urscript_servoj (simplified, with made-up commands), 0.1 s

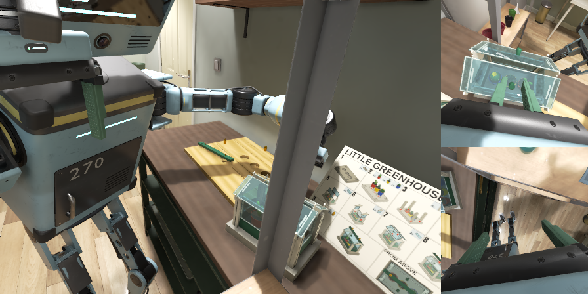R joints 152 46 -84 103 -52 115 -112, 367 -228 466, 0 0 -100, 0 -100 0, 110. L joints 110 49 -87 65 -48 90 -88, 560 292 209, -17 -67 -72, -97 24 0, 31. Torso joints 446. Base. Camera 657 -350 600, -43 79 -44, 86 50 7
right: servoj([2.6612, 0.7994, -1.4740, 1.8018, -0.9011, 2.0032, -1.9613])
right: rq_move(0)
left: servoj([1.9187, 0.8608, -1.5177, 1.1282, -0.8351, 1.5645, -1.5406])
left: rq_move(184)
set_torso([0.446])
set_base([0.000, 0.000, 0.0000])

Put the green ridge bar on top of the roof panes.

right: servoj([2.6643, 0.7985, -1.4728, 1.8014, -0.8993, 2.0045, -1.9595])
left: servoj([1.9659, 0.9994, -1.5350, 1.3152, -0.8520, 1.5184, -1.4396])
left: rq_move(159)
set_base([0.000, 0.000, 0.0001])
